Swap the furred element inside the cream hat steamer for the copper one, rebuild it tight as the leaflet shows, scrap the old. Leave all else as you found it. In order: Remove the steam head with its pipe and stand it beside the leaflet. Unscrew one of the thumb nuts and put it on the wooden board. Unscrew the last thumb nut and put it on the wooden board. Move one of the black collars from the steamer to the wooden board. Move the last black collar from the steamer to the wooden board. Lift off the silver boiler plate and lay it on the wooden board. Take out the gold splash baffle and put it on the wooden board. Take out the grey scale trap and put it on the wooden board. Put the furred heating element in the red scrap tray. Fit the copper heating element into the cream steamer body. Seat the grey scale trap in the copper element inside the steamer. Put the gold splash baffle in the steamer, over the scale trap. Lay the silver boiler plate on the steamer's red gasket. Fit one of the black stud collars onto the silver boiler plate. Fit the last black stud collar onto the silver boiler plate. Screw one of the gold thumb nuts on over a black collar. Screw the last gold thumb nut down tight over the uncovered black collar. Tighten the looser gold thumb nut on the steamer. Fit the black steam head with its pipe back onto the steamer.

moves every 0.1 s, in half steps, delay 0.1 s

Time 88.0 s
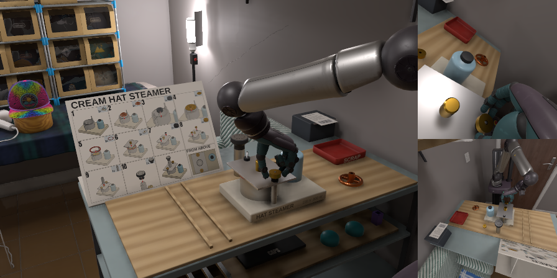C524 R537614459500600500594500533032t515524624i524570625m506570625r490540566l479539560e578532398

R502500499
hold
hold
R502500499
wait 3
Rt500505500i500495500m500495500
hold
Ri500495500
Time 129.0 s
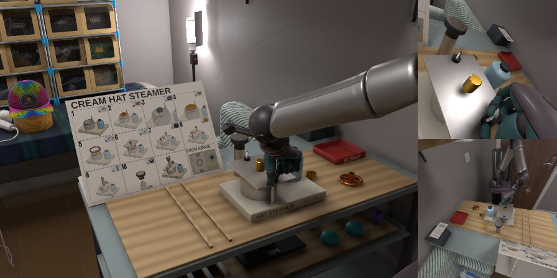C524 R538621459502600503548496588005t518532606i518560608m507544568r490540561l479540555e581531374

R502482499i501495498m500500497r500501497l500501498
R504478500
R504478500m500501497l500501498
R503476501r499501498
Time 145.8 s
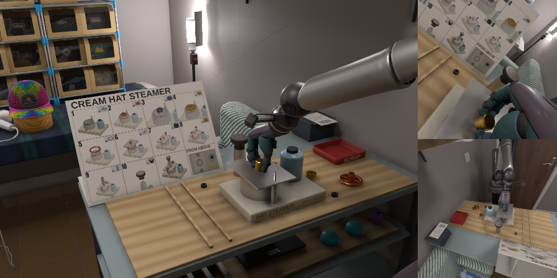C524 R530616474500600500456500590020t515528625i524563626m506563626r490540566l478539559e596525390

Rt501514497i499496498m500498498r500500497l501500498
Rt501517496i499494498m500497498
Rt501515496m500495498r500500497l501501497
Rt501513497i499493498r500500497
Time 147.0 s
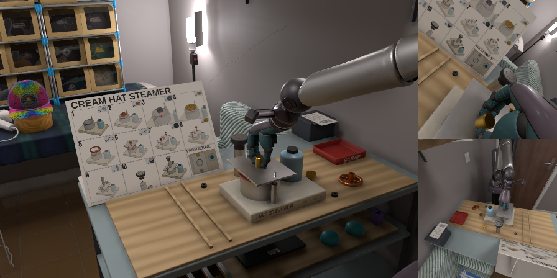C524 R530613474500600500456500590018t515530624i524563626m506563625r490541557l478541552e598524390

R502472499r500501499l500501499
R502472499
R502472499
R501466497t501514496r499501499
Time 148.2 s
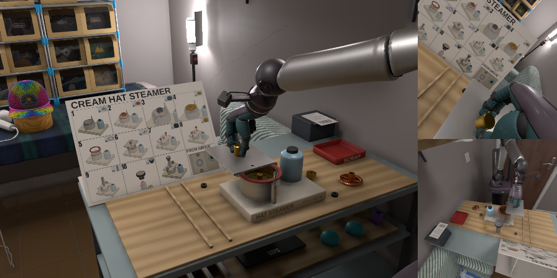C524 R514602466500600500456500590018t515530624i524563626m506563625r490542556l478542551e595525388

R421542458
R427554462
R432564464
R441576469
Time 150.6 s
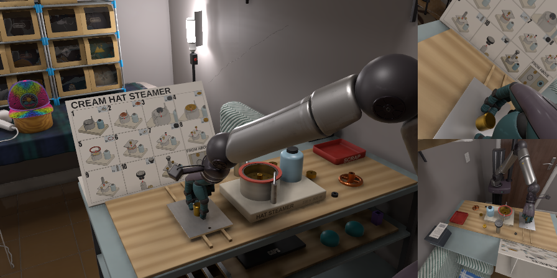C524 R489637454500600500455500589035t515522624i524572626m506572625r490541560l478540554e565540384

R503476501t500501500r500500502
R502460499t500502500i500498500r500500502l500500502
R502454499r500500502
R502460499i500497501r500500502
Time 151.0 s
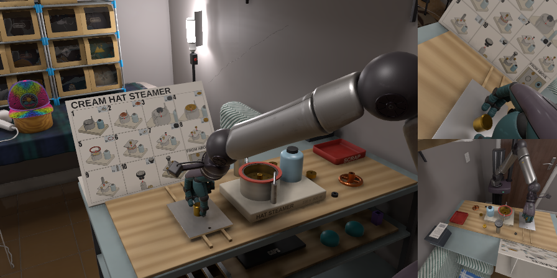C524 R489634454500600500455500589036t515522624i524574625m507571625r490541563l478540558e566539384

Rr500500502l501500501
Ri500499500
hold
Rr500500501l500499501
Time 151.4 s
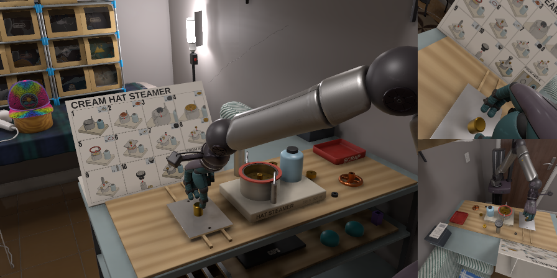C524 R489629454501600500455500589033t515523624i524571625m507571625r490541566l478539560e568537384

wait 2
Rt500496501i499505501m499496498
Rt500486502i497517502m498483487
Rt500474500i496528500m499474468
Rt500471498i494528497m500478458
Rt500478497i494518496m501489467
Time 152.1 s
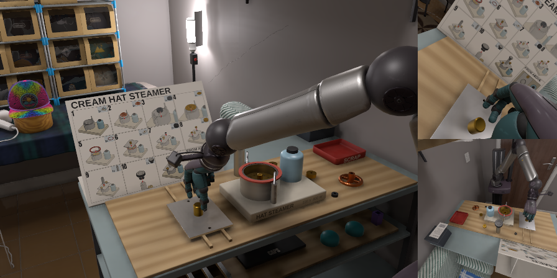C524 R489629454501600500455500589046t515510626i521587628m505553611r490541566l478539560e568537384

Rm501498483
Ri498503499m501499494
Rm500501495
hold
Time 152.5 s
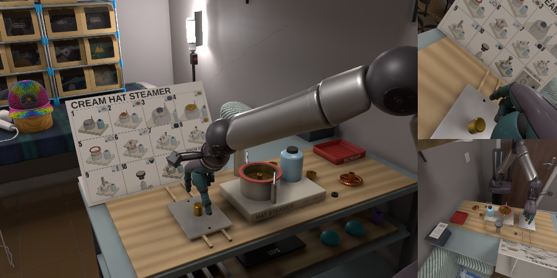C524 R489629454501600500455500589071t515488623i515605624m506543578r490541566l478539560e568537384

Rt501502500i500496501m500501498
R510482502t500511501i499482502
R520462507t500515501
R543440519502500499500t500515501i500486501
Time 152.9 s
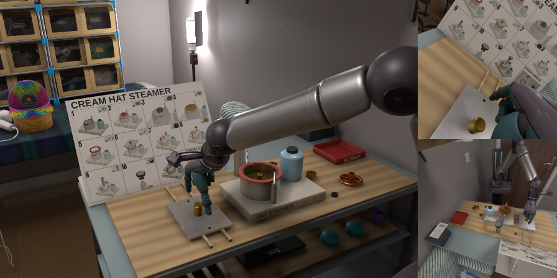C524 R489629454501600500455500589065t515492624i515600625m506544574r490541566l478539560e569537384

R566428533503500497500t500513500i501489500
R588426543t500513500i501489500
R602432550503500497500t500513500i500490500
R610440553t500512500i500488500
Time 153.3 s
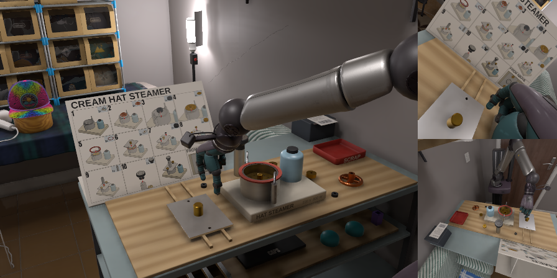C524 R499618459502600501455499589038t515510624i515581626m506544574r490541566l478539560e578531386

R615450555503500497500t500509500i500488500
R612464554503500497500t500509500i500494500
R606478550503500497500t500509500i500494500
R585498540503500497500t500502499i500494498m500500499l501500499
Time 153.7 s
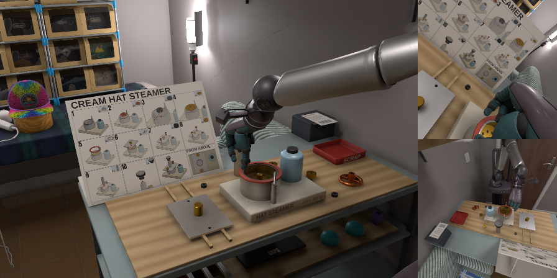C524 R518609468503600503455499589019t515522625i515568626m506544574r490541566l478539560e593526388

R559516527503500497500t500500499i500497500m499500500l501500500
R534520514t500502499i500497499m499500500
Rt501509499i501493499m500500498r500500498l500501498
Rt501514497i502487496m501500497r500500497l501500497
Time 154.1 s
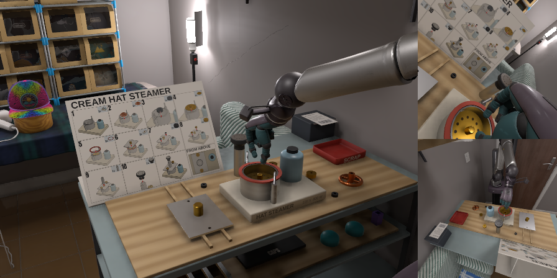C524 R529610474505600504455498589013t515526624i516565625m506544574r490541566l479539560e598524389

R504500500t500498501i499502501m500500501r500500501l500500501
Rt499496502m500500502r500500502l500500502
Rr500500502l500500502
R502504499
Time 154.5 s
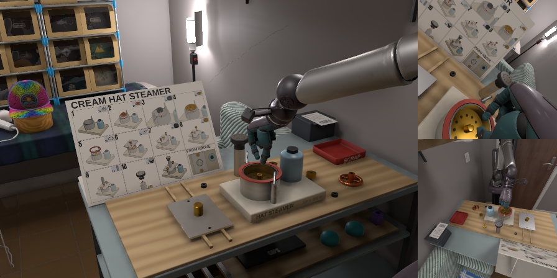C524 R530611474505600505455498589009t515530624i515563625m506544574r490541566l479539560e598524389

R503520501
R503538501
R503550501
R504552500
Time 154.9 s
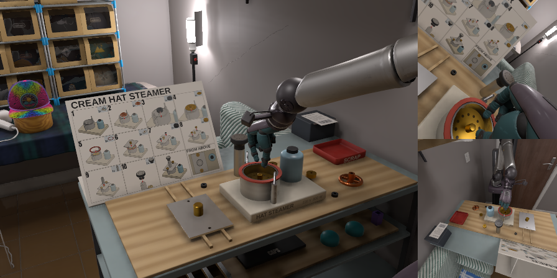C524 R530614474505600505455498589010t515529625i515564626m506544574r490541566l479539560e596525389

R504548500
R503538501
R502524499
hold
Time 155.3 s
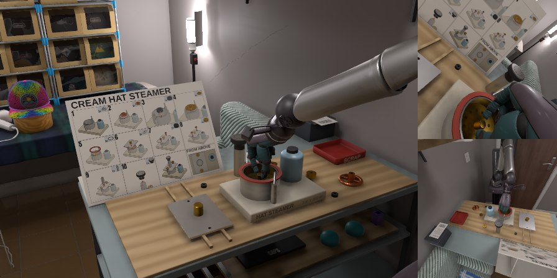C524 R530622474505600505455498589010t515529625i515564626m506544574r490541566l479539560e591526390

hold
hold
R504498500t500507500i501494500
R506498499
Rt500507500i501493500
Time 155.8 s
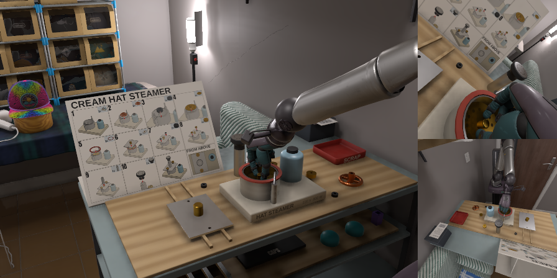C524 R530624474505600505455498589008t515530625i515563626m506544574r490541566l479539560e590526390

Rt500503499i500497499
R504500500t501507497i501493497m500500498r500500498l500500498
Rm500500497r500500497
Rt500508498i501492498l501500497
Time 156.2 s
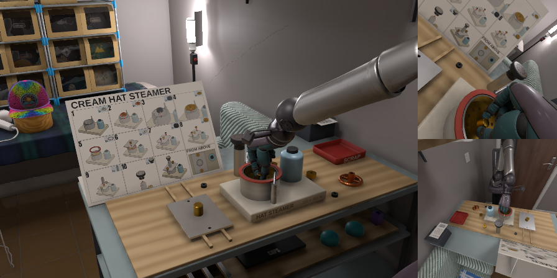C524 R530624474505600505455498589003t515534625i516560626m506544574r490541566l479539560e591526390

Rm500500497r500500497
R502494499m500500497r500500497l501501497
R504490498
R504486498t501508498m500500497r500501498
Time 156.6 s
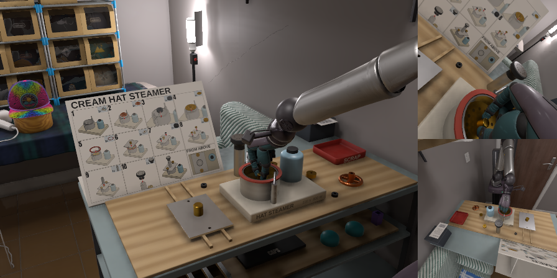C524 R530624474505600505455498589003t515534625i516559626m506544569r490540561l479539556e591526390

R502482499
R503480501
R503480501l500501499
R504480500
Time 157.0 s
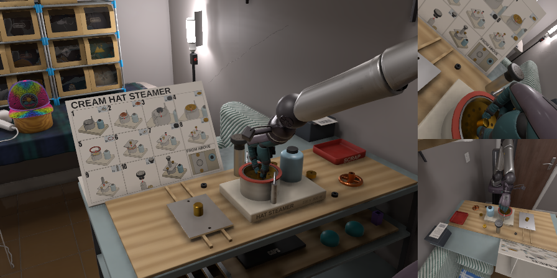C524 R530621474505600505455498589003t515534625i516559626m506544567r490541560l479540555e592526390

R504480498
R502480499
R502480499
R502478499
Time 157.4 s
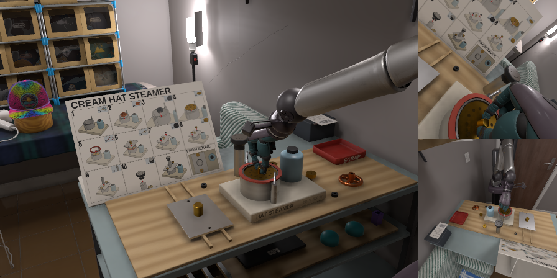C524 R530618474505600505455498589003t515534625i516559626m506544567r490541560l479541554e594525390

R502476499
R502468499
R502458499
R494442501
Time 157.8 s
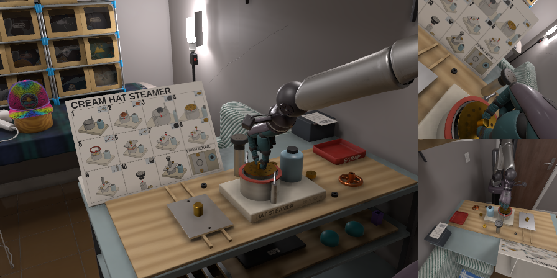C524 R530614474505600505455498589003t515534625i516559626m506544567r490541560l479541554e596525389

R484430503
R457434507
R433448511500502500500e449514502
R411476516
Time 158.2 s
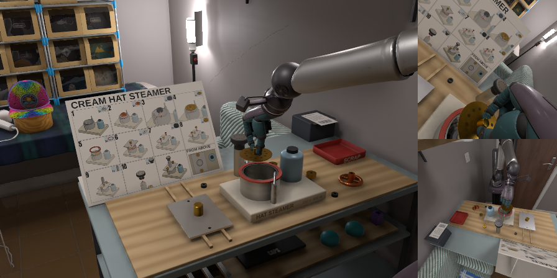C524 R526604475505600505455498589003t515534625i516559626m506544567r490541560l479541554e598524389

R403500518
R400524517
R405536517500500500500
R409546515
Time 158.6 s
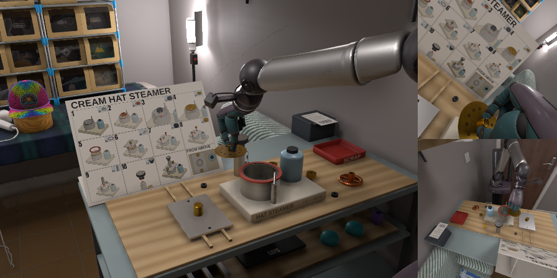C524 R509604478506600504456499590003t515534625i516559626m506544567r490541560l479541554e583529391

R410552514
R415558515
R417562514
R419566515
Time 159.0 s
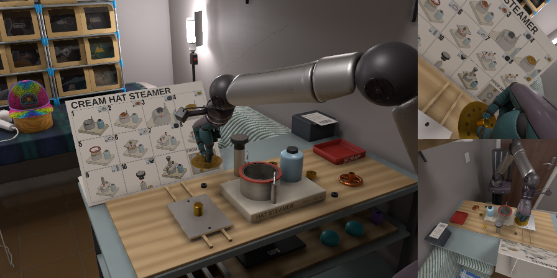C524 R493614481506600504456499590003t515534625i516559626m506544567r490541560l479541554e569538396

R423570513
R431570512
R441568510
R457562507501502502500
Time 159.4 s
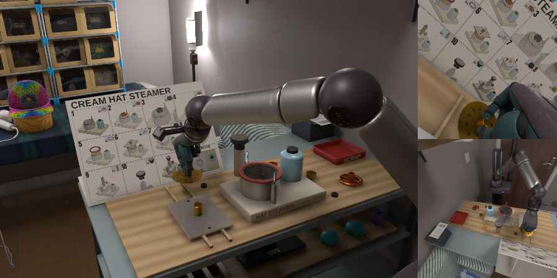C524 R480626484506600504456499590003t515534625i516559626m506544567r490541560l479541554e557549401

R471554504
R486544502
R496532502
R500518500
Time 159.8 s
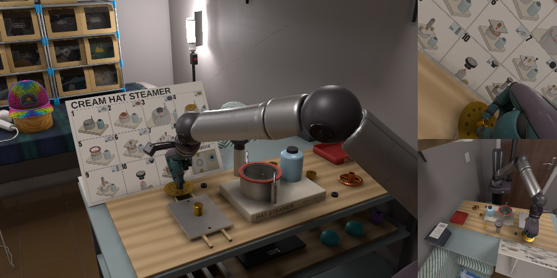C524 R474636485506600504456499590003t515534625i516559626m506544567r490541560l479541554e550556403

hold
R504500498
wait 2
Rt500506498i501494498
Rt500502500i500498500
Rt500499500i500501500
Rt500496500i500503500
Rt500495500i499505500
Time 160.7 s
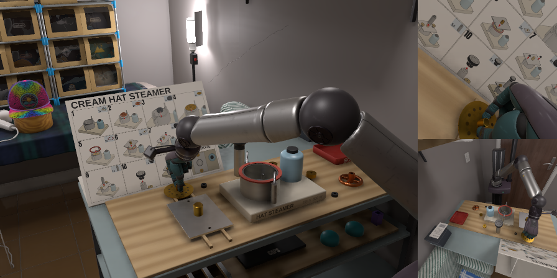C524 R474637485506600505456498590004t515533625i515561626m506544567r490541560l479541554e550557403

R502500499t500487499i499513499m500500502r500500502l500499502
Rt500486499i499511499m500500505r500500503l500499504
Rt500487499i500508499m500500505l500499504
Ri500501500m500499504r500500502l501499503
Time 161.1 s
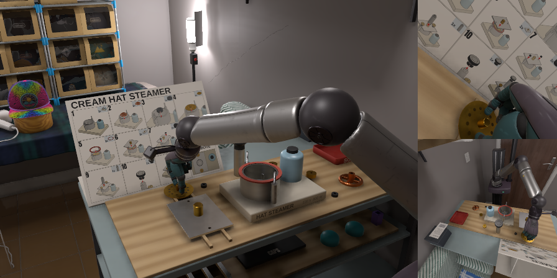C524 R474637485506600504456499590021t515522624i515572625m506544570r490541562l478540557e549557403

Ri500498500m500500502r500500502l500500502
Rt501499500i500498500m500500502l500500501
Rt501504500i501497499r500499502
Rt501508500i501496499m500500498r500499499l501500498
Rm500500497r500500497
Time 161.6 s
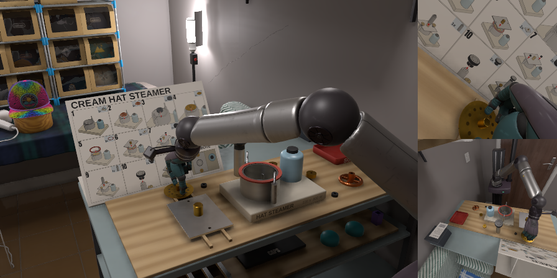C524 R474637485506600504456498590025t515517624i515571625m506543574r490541565l478539559e549557403

R504492498m500500497r500500497l501500497
R504474500500498500500t500503500i500498500m500500497r500500497
R510450498t500503500i500498500m500500497r500501497l500500498
R533432495501492502500i500498500m500500497l500501498
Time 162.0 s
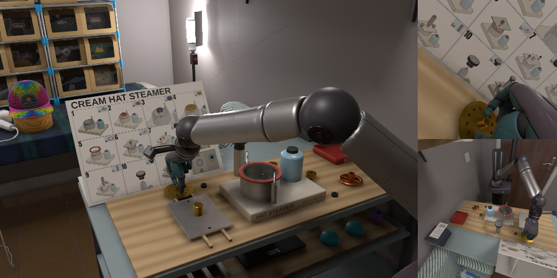C524 R474636485506600504456499590017t516524624i516568624m507544570r490540562l479539556e550557403

R563424488501488502500t499497501i499504501m500500502r500500502l500500502
R592428482500486500500
R611436479500486500500
R619448477500486500500m500500502r500500502l500500502
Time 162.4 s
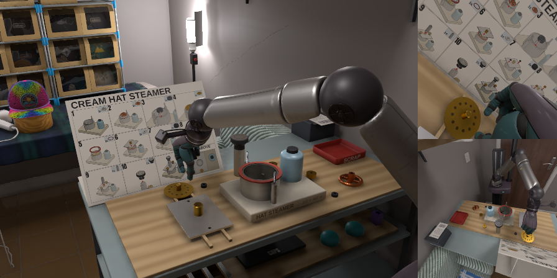C524 R483625483505600505451498587018t515524624i515570625m507543570r490541562l479540557e559546401

R625456477500488500500m500500502r500500502l500500502
R627464476500488500500m500500502
R629470475500488500500m500500502r500500502
R629478475500488500500
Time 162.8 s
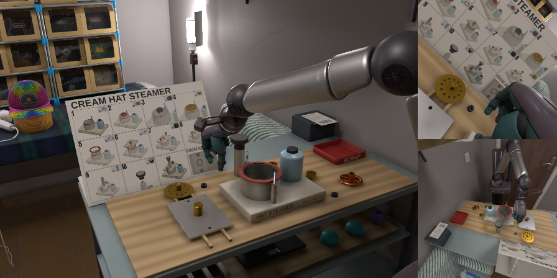C524 R503617479504600506445497583020t515522625i515571625m507543572r490541565l479539559e577533397

R626490474499486498500
R606510478499486498500
R582528484500484500500
R550542489
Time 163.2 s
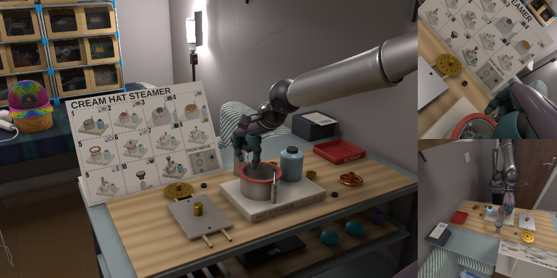C524 R524615475504600506438497578020t515522625i515571625m507543574r490541566l479539559e596525394

R526548495
R510552498
R504552500
R502546499
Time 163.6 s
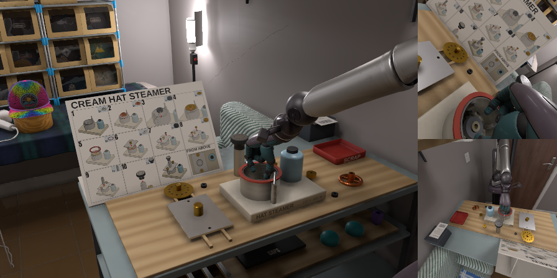C524 R530624474503600507434497575020t515522625i515571625m507543574r490541566l479539559e597525396

R502538499
R502524499
R504512498
hold
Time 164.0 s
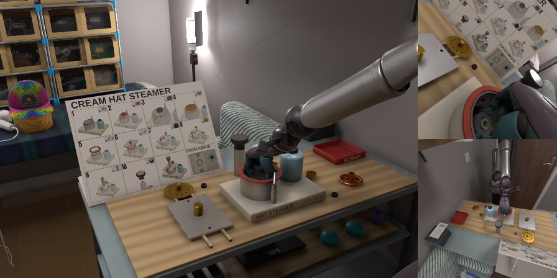C524 R530629474503600507435497576019t515523625i515571625m507543574r490541566l479539559e594526397

hold
Rt501502500i501499500
Rt501506499i501494499r500500499
Rt501511498i501490498m500500497r500500497l500500498
Rt501512497i501487497l501500497
Rm500500497r500500497
R504504498m500500497r500500497l501501498
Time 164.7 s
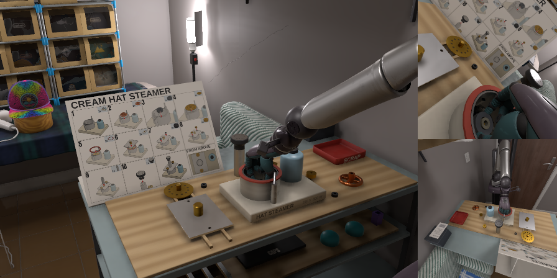C524 R530629474503600507435497576017t514525625i515570625m507543571r490541564l479539558e594526397

R504502498m500500497l500500498
R504500498499500498500m500500497r499500497l500500498
R502496499m500500497l500500498
R502494499m500500497r500500497l500501498
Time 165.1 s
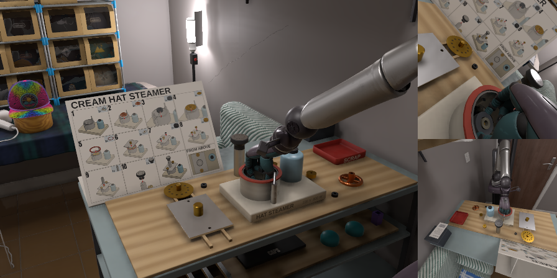C524 R530629474503600507434497575017t514525624i514570625m507543568r490541561l479540555e594526397

R502492499t501509498i502490498m500500497l500501498
R502490499t501506499i502493499m500501498r500501498l500501498
R504490498t500505499i501494499
R504488498m500501501r499501500l501500500
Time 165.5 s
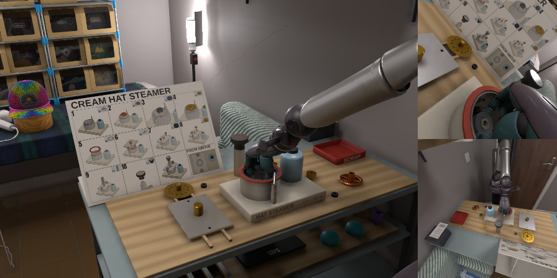C524 R530628474504600506434498575018t515525624i515570625m507544564r490541558l478541552e595526397

R504486498r500501501l500500501
R502484499m500500502
R502482499
R502482499
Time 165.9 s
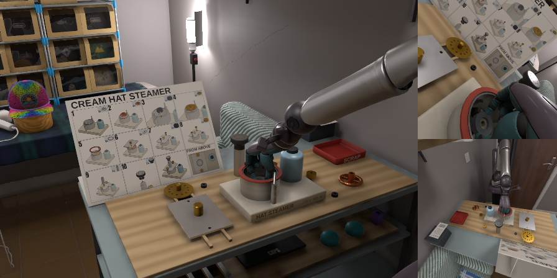C524 R530627474504600506434498575019t515524624i515570625m507544565r490542558l478541553e596525396

R503482501
R504478500
R504474500
R502466499
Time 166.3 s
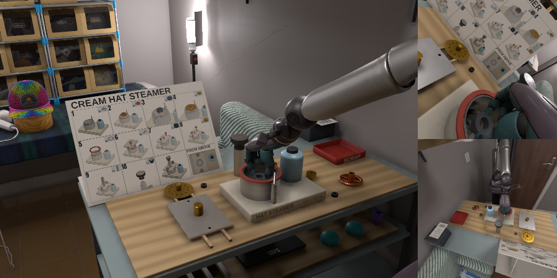C524 R530624474504600506434498575018t515524624i515570625m507544566r490542558l478541553e597525395

R502462499
R502460499
R504460498
R491458493500504500500
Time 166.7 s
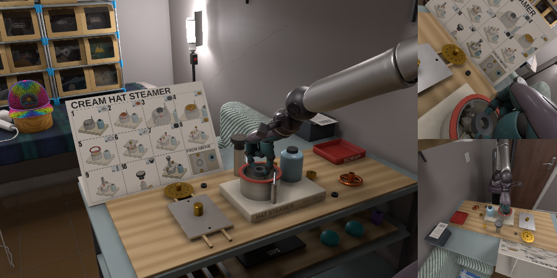C524 R530618474504600506434498576018t515524624i515570625m507544566r490542558l478541553e600524394

R474456485500508500500
R443468468500512500500m500500501r500500501l501499501
R414482456500512500500
R392500446500512500500e429518481
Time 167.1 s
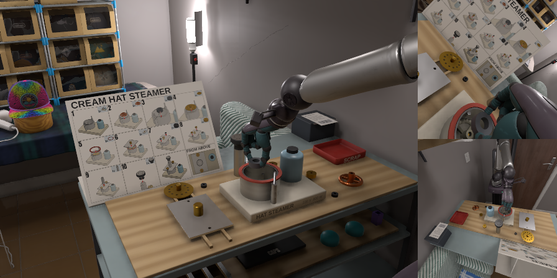C524 R526611472504600506437498578018t515524624i515570625m507544566r490542558l478541553e600524392

R383512441500512500500
R383522439500510500500
R383528439501510502500
R385534440501510502500
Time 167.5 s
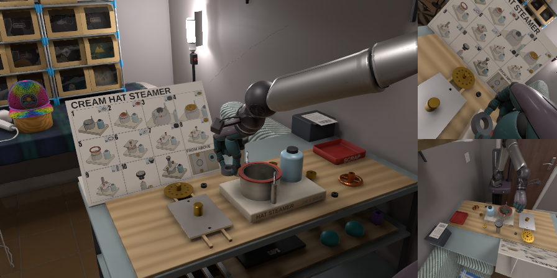C524 R506612463505600506443498582018t515524624i515570625m507544567r490542559l479540554e587527389

R385540440501510502500
R388548441500510500500
R391554444500508500500
R399562447501510502500
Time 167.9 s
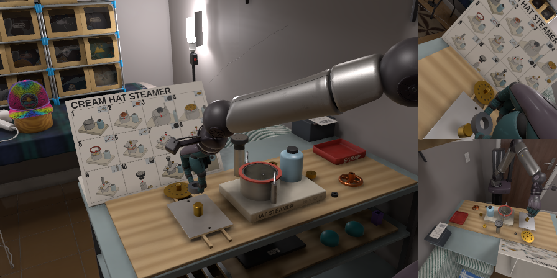C524 R486619453505600506448498585018t515524624i515570625m507544567r490542559l479540554e571536385

R410568452501510502500
R431568462501510502500
R454566474500510500500
R477554486
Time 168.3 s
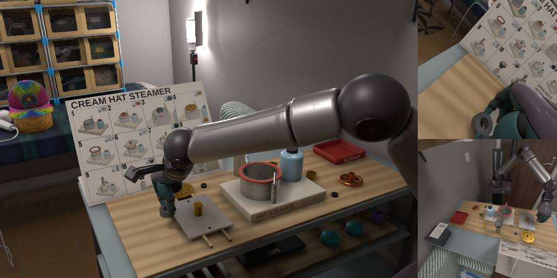C524 R469631445505600506453497588018t515524624i515570625m507544567r490542559l479540554e556547381

R491542495
R499526498
R502512499501500502500
hold
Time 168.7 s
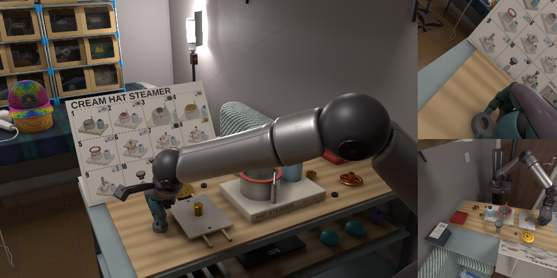C524 R466639443506600505456498590018t515524624i515570625m507544567r490542559l479540554e551553380

Ri501494499
Rt500506499
Rt500508499i501493499m500500499
Rt500505499i501495499
Rt500501500i500499500m499500500
Rt500498500i500502500m500500501
Rt500497500i500503500
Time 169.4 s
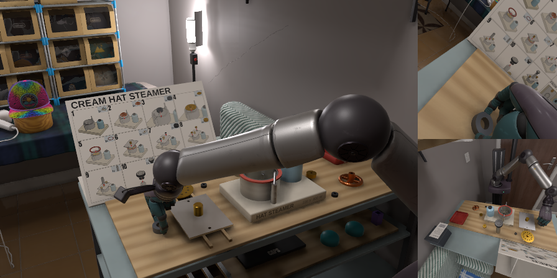C524 R466639443505600506456497590019t514524625i515571625m506544566r490542559l479540554e551553380

hold
hold
R504488500m500499503r500499503l500500502
R508468503500496500500t501499500m500499505r500498503
R522448510499492498500m499500505r500498504
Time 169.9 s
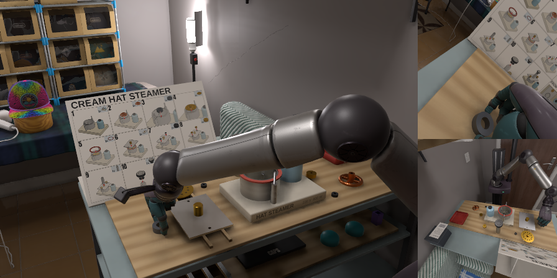C524 R466639443505600506456497590023t514521625i515573625m507544568r490542560l479540554e551553380

R549434523501488497500m499500504r500499503l500500502
R576432535501486497500
R596436546501486497500i500499500r500500502l500500502
R606444550501486497500l500500502
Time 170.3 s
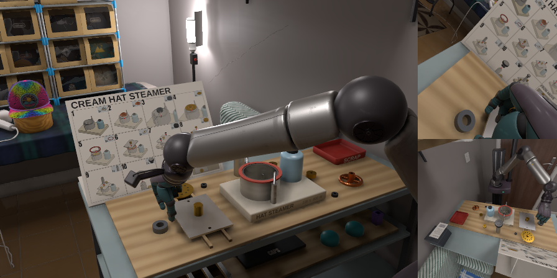C524 R472630446506600506451497587023t515520625i515574625m506543573r490540564l478540557e559545382

R612450552501488497500
R614456553501488497500
R615460555501488497500r500501501l501499501
R616466557501488497500
